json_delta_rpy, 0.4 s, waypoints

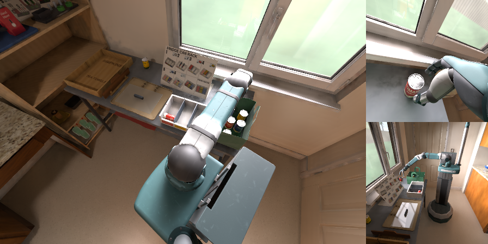R 148 -773 927, 27 -9 -96, -28 -96 2, 69, tips 15 5 124, 21 89 126, 4 89 125. Base. Head -52 58. Camera -18 118 1742, 32 -42 -85, -79 -61 0

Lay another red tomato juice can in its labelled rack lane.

{"arm": {"position": {"x": 2.8, "y": -3.3, "z": -5.3}, "rotation": {"roll": -0.3, "pitch": -3.5, "yaw": -4.0}, "grip": 0.73, "thumb": {"thumb_x": 0.1, "thumb_y": -0.7, "thumb_z": 0.0}, "index": {"index_x": 0.0, "index_y": 0.2, "index_z": 0.0}, "middle": {"middle_x": 0.0, "middle_y": 0.2, "middle_z": 0.0}}, "base": {"forward": -0.1, "left": 0.0, "turn_left": 0.0}}
